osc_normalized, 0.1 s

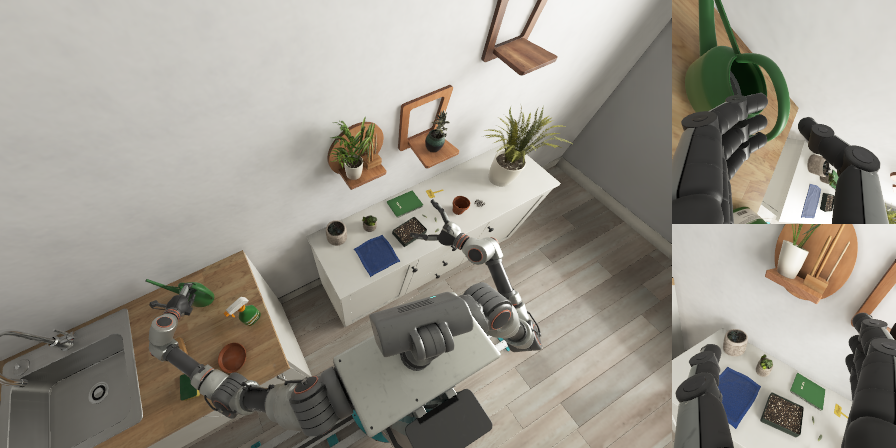R 457 -373 487, 94 28 -19, 34 -84 43, 126, tips 0 -75 145, 23 74 147, 0 74 147, -23 74 147. L 700 594 346, 76 -28 -59, 33 -61 72, 31, tips 0 24 144, 23 -25 146, 0 -25 146, -23 -25 146. Base. Camera 12 172 1543, 49 -18 -85, -45 -89 -6

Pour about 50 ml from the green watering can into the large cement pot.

[0.000, 0.000, 0.000, 0.000, 0.000, 0.000, -1.00, 0.000, 0.000, 0.000, 0.000, 0.000, 0.000, 0.000, 0.000, 0.000, 0.000, 0.000, 0.000, 0.041, -0.013, -0.029, 0.000, 0.000, 0.000, 0.54, 0.000, 0.042, 0.015, 0.000, -0.003, 0.013, 0.000, -0.003, 0.013, 0.000, -0.003, 0.013, 0.000, 0.000, 0.000]
